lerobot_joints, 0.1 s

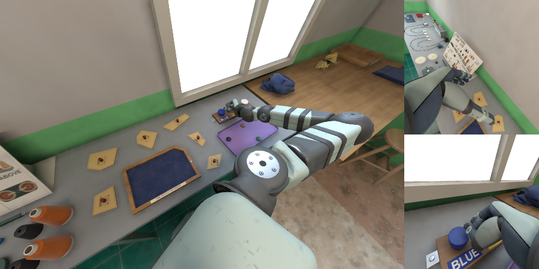R joints 83 121 71 121 7 32 -29, 361 -571 61, 67 11 -73, 28 -95 11, 0, tips 17 37 67, 14 41 105, 5 37 62, -8 34 56. L joints 166 29 70 90 79 -29 53, 467 123 506, 48 -68 -56, -56 -73 40, 81, tips 13 10 103, 18 -89 104, 3 -89 105, -11 -90 102. Torso joints 663. Base. Head -50 54. Camera 99 -58 586, 38 -45 -81, -77 -64 0
{"right_j1.pos": 82.6, "right_j2.pos": 120.7, "right_j3.pos": 71.2, "right_j4.pos": 120.8, "right_j5.pos": 7.4, "right_j6.pos": 32.1, "right_j7.pos": -29.4, "right_grip.pos": 0, "right_thumb_x.pos": 17.5, "right_thumb_y.pos": 37.1, "right_thumb_z.pos": 67.3, "right_index_x.pos": 14.3, "right_index_y.pos": 41.1, "right_index_z.pos": 104.9, "right_middle_x.pos": 5.1, "right_middle_y.pos": 36.8, "right_middle_z.pos": 62.4, "right_ring_x.pos": -8.4, "right_ring_y.pos": 33.9, "right_ring_z.pos": 55.6, "left_j1.pos": 165.8, "left_j2.pos": 29.1, "left_j3.pos": 69.7, "left_j4.pos": 90.2, "left_j5.pos": 79.4, "left_j6.pos": -28.8, "left_j7.pos": 53.3, "left_grip.pos": 100, "left_thumb_x.pos": 12.6, "left_thumb_y.pos": 10.3, "left_thumb_z.pos": 103.3, "left_index_x.pos": 17.8, "left_index_y.pos": -89.0, "left_index_z.pos": 104.3, "left_middle_x.pos": 3.4, "left_middle_y.pos": -89.5, "left_middle_z.pos": 105.3, "left_ring_x.pos": -10.6, "left_ring_y.pos": -90.1, "left_ring_z.pos": 102.1, "t1.pos": 662.7, "forward.pos": 0.0, "left.pos": 0.0, "turn_left.pos": 0.0, "pan.pos": -50.0, "tilt.pos": 54.0}

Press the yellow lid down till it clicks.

{"right_j1.pos": 83.3, "right_j2.pos": 120.2, "right_j3.pos": 72.8, "right_j4.pos": 120.2, "right_j5.pos": 12.0, "right_j6.pos": 38.9, "right_j7.pos": -22.6, "right_grip.pos": 0, "right_thumb_x.pos": 17.4, "right_thumb_y.pos": 37.3, "right_thumb_z.pos": 67.2, "right_index_x.pos": 14.3, "right_index_y.pos": 40.1, "right_index_z.pos": 104.9, "right_middle_x.pos": 5.5, "right_middle_y.pos": 36.5, "right_middle_z.pos": 62.7, "right_ring_x.pos": -8.4, "right_ring_y.pos": 33.9, "right_ring_z.pos": 55.5, "left_j1.pos": 165.8, "left_j2.pos": 29.1, "left_j3.pos": 69.7, "left_j4.pos": 90.3, "left_j5.pos": 79.3, "left_j6.pos": -28.7, "left_j7.pos": 53.4, "left_grip.pos": 100, "left_thumb_x.pos": 12.6, "left_thumb_y.pos": 10.3, "left_thumb_z.pos": 103.3, "left_index_x.pos": 17.8, "left_index_y.pos": -89.0, "left_index_z.pos": 104.3, "left_middle_x.pos": 3.4, "left_middle_y.pos": -89.5, "left_middle_z.pos": 105.3, "left_ring_x.pos": -10.6, "left_ring_y.pos": -90.1, "left_ring_z.pos": 102.1, "t1.pos": 663.0, "forward.pos": -0.3, "left.pos": 0.1, "turn_left.pos": 0.0, "pan.pos": -50.0, "tilt.pos": 54.0}
